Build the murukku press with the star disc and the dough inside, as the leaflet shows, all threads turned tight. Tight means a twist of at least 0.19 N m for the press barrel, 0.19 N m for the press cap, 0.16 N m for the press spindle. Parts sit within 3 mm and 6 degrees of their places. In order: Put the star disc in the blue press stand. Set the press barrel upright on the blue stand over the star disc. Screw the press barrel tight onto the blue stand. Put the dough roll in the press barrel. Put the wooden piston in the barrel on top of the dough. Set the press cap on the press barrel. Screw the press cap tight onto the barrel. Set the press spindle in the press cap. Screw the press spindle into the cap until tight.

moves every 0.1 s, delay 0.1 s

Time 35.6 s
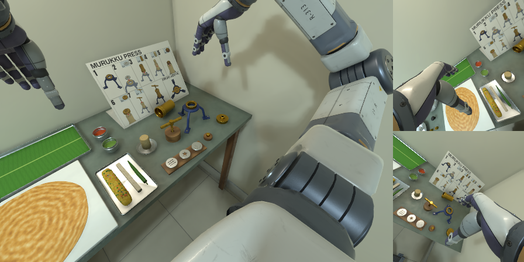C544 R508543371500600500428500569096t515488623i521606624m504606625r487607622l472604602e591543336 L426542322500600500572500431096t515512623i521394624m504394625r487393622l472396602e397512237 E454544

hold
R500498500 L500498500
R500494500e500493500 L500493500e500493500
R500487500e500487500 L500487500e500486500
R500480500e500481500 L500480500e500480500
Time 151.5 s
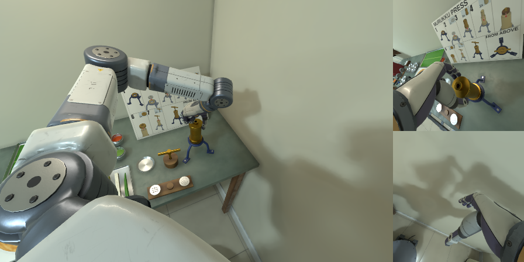C547 R575541246500600500593500537096t515488623i521606624m504606625r487607622l472604602e583486159 L497622374500600500590500457062t515492624i523415625m506415625r490460566l479461559e441552352 E539547

L500500499500486500500
hold
hold
L500500500500500500500
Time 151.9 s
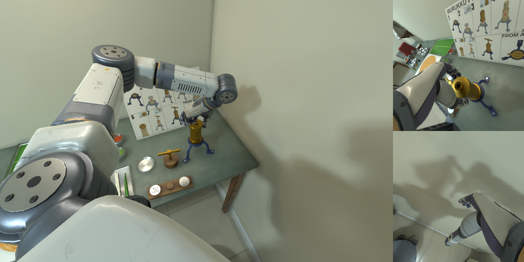C547 R575542246500600500593500537096t515488623i521606624m504606625r487607622l472604602e583486159 L497622374500600500597500475062t515492624i523415625m506415625r490460566l479461559e445552353 E539547

hold
Lt500495500i500505500m500505500
L500500501
L500500501499501500500i500505500m500505500
L500500501499502500500t500501500i501500500m500505500
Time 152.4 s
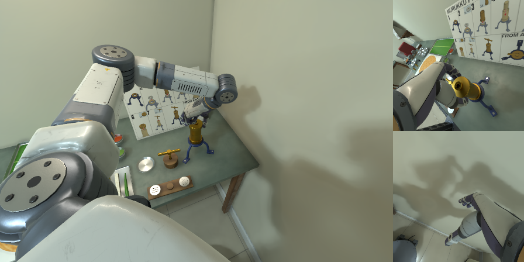C547 R575542246500600500593500537096t515488623i521606624m504606625r487607622l472604602e583486159 L497622374500600500597500475056t515490624i523419625m506418625r490460566l479461559e445552353 E539547

L500500501500503500500t501499500m500501500
L500500500500508500500t501491499i500504500m500503499r500499499l500500499
L500500500500516500500t501482498i499508499m500506498r500500497l500500497
L500500500500532500500t501478497i499510499m500509498l501500497
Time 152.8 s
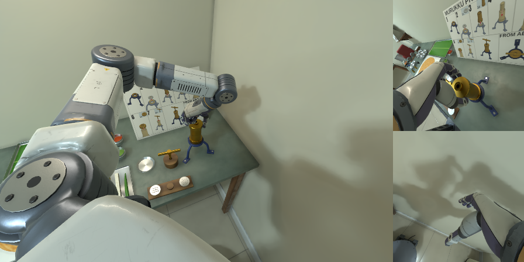C547 R575542246500600500593500537096t515488623i521606624m504606625r487607622l472604602e583486159 L497622374500600499595500470055t515490624i524419625m506420625r490460565l479461559e445551353 E539547

L500500501500547500500r500500497e472491494
L499500500500555500500t501479497i499511499m500511498r500500497l501499498
L499500500500557499500l500500498
L500500500500558499500t500478497r500500497l500500498e449498481
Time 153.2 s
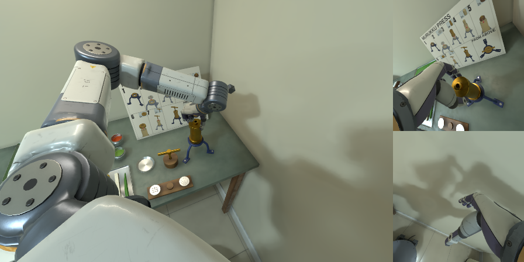C547 R575541246500600500593500537096t515488623i521606624m504606625r487607622l472604602e583486159 L497622374499600499562500422052t515488624i524421625m506421625r491460562l479460556e435549351 E539547

L500500500500559500500l500500498
L500500500500558500500r500499497l500499498
L499500499500557499500
L499500499500551499500
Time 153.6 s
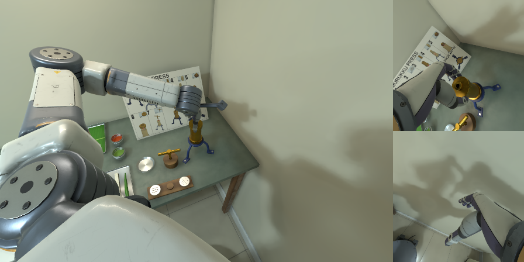C547 R575541246500600500593500537096t515488623i521606624m504606625r487607622l472604602e583486159 L497622374499600500485500401052t515488624i524421625m506421625r491460558l479460553e414549342 E539547

L499501500499544499500t499479497r499499499l500499498
L499501500499540500500
L499500500499537500500
L499501500499534500500r500498499
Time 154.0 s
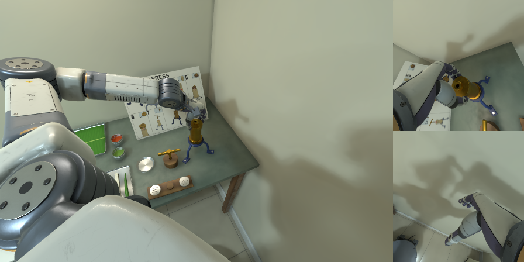C547 R575541246500600500593500537096t515488623i521606624m504606625r487607622l472604602e583486159 L497622374499600501426500433052t515487624i524420625m506420625r490459557l478458551e403551334 E539547

L498501500499534499500
L498500500499534500500
L499500501499535500500
L499501501499535500500e516497512
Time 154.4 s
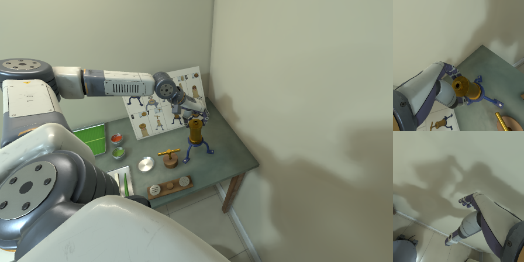C547 R575541246500600500593500537096t515488623i521606624m504606625r487607622l472604602e583486159 L497622374500600502403500476052t515487624i524420625m506420625r490457556l478458551e403551334 E539547

Re500501500 L499500501499539500500
L499501500499546501500e531498520
L499501501498551501500
L499500501498556501500
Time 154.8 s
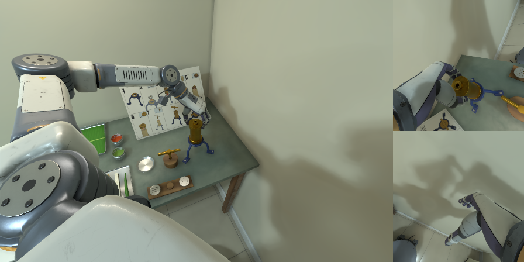C547 R575541246500600500593500537096t515488623i521606624m504606625r487607622l472604602e583486159 L497622374500600502405499532052t514487624i524420625m506420625r490457556l478458551e411550340 E539547

L499500501499558501500
L499500500499558501500e553500521
L499501500499557501500
L500500500499557501500e549497513
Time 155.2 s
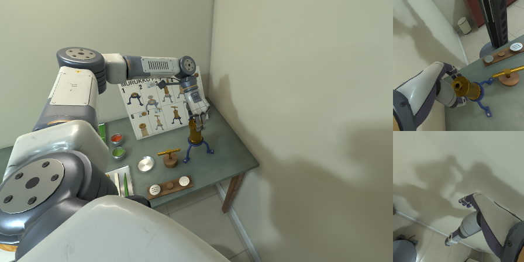C547 R575541246500600500593500537096t515488623i521606624m504606625r487607622l472604602e583486159 L497622374501600501457500590052t514487624i524420625m506420625r490457556l478458551e430551349 E539547

L500500500500555501500
L499500500500550501500
L499500501500543501500t496480496i499513498m502511497
L499500501500534501500t492480496e516494501
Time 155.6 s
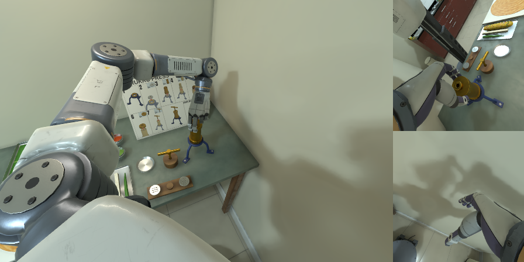C547 R575541246500600500593500537096t515488623i521606624m504606625r487607622l472604602e583486159 L497622374501600500532500595052t520487625i523420625m504421625r490457556l478458551e446550353 E539547

L501500500500527500500
L503500499500520500500t487481496i500510499m501512497
L504500498500514500500
Lt484481496i500507499
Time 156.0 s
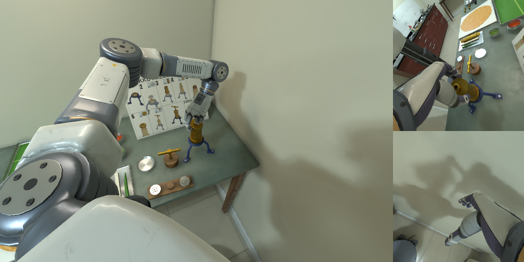C547 R575541246500600500593500537096t515488623i521606624m504606625r487607622l472604602e583486158 L496622374500600500565500576049t523486624i523424625m506420625r490457556l478458551e451548353 E539547

hold
hold
L506500496499502499500t494490499i500503500m501507499
Lt498498500i500501500m500501500
L506499496t500502500i500498500m500498500
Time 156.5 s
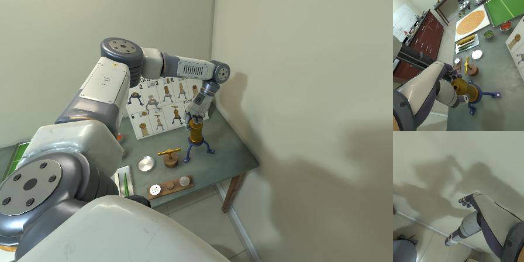C547 R575541246500600500593500537096t515488623i521606624m504606625r487607622l472604602e584486158 L496622375499600500570500572047t523485624i524424625m506420625r490457556l478458551e451548353 E539547

Lt498504500i499496500m500496500
L504495497t496505500i499493500m500495500r500501501l500501501
L502489498500499499500t493504500i499494500r500501502
L499481498500497499500t493502500m500499500r500502506l500501504
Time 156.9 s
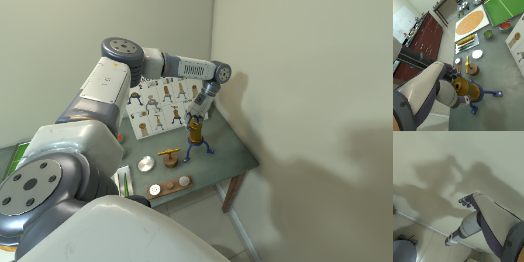C547 R575541246500600500593500537096t515488623i521606624m504606625r487607622l472604602e583486159 L497621374500600500571500571057t523489624i524419625m506416625r490457556l478459551e451548354 E539547

L495478497500494500500i500499500m500501500r500501504l500501504
L488481493500488500500t497500500l501501506e480492497
L481489489500481500500r500502503e471493495
L476499486500475500500r500502503l501501504
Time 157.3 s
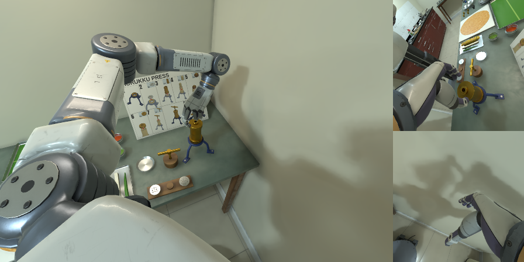C547 R575541246500600500593500537096t515488623i521606624m504606625r487607622l472604602e583486159 L495613373500600500564500577061t516491624i523415625m506415625r490459561l478460556e446545353 E539547

L474506485500473500500r500501503l500500502
L473512484499472500500l500500501
L474516485499473500500r500499501
L475519485500474500500r500499501
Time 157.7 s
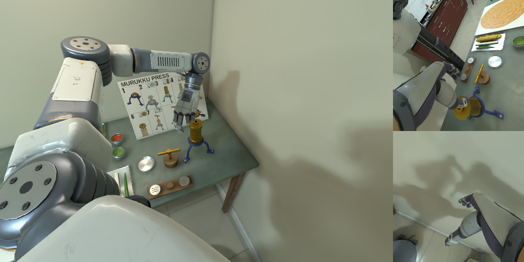C547 R575541246500600500593500537096t515488623i521606624m504606625r487607622l472604602e583486159 L485615366500600500532500595061t515491624i523415625m506416625r490461565l479461559e430546349 E539547

L475521485500474500500r500499501
L476525485500475500500
L478528487500477499500e469507482
L482529490500482499500e477505486
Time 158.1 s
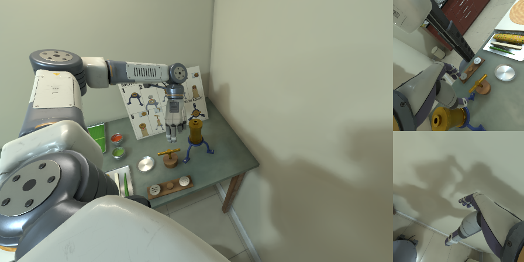C547 R575541246500600500593500537096t515488623i521606624m504606625r487607622l472604602e583486159 L474624360500600500495500600061t515491624i523415625m506416625r490460566l479461559e414551342 E539547

L486529492500486500500e485504490
L492523495500492500500
L497515498500496500500
L499508500
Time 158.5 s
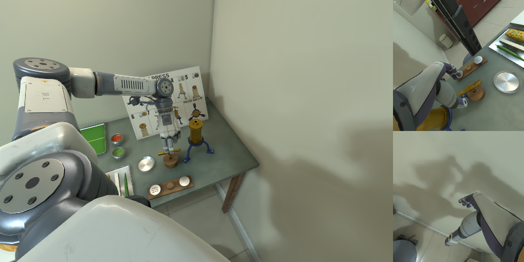C547 R575541246500600500593500537096t515488623i521606624m504606625r487607622l472604602e583486159 L468635357500600500474500597061t515491624i523415625m506416625r490460566l479461559e408553338 E539547

hold
hold
hold
L500502500t500487500i500512500m500512500
L501505500
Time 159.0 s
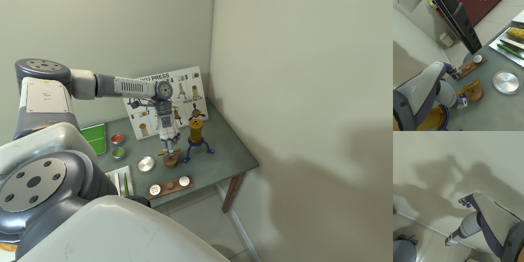C547 R575541246500600500593500537096t515488623i521606624m504606625r487607622l472604602e583486159 L468637357500600500473500596061t515491624i523415625m506416625r490460566l479461559e408553338 E539547

L501511500t500497500i500503500m500504500
L500515500t500495499i500502499m500502499l500500499
L499517500t500498500i500503500m500503500l501500500
L500517500
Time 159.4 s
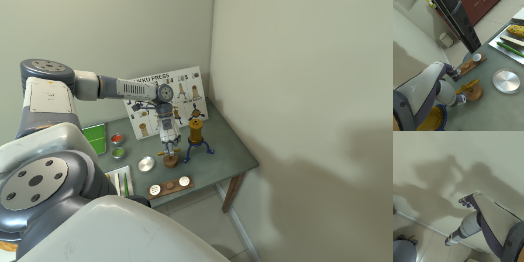C547 R575541246500600500593500537096t515488623i521606624m504606625r487607622l472604602e583486159 L468641357500600500473500596042t515481624i524424625m506425625r490460566l479461559e409554339 E539547

L500513499t500497500i500501500m500502500
L500508500t500488498i500505499m500506498r500500498l500500498
Lt500498500i500501500m500502500r499500500l499500500
Lt500494499i500504500m500503499r500500499l500500499
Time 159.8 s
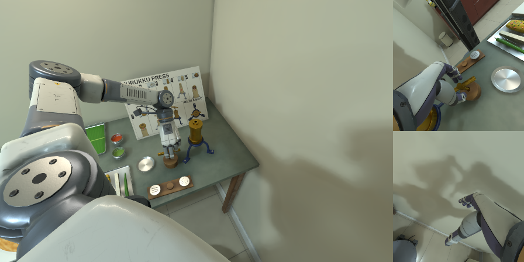C547 R575541246500600500593500537096t515488623i521606624m504606625r487607622l472604602e583486159 L468647356500600500473500596031t515475624i524429625m506430625r490460565l479461559e411556340 E539547

Lt500506501i500498501m500497501r500500501l500500501
Lr500500501
Li500498500
Lt500496500i500506500m500504500
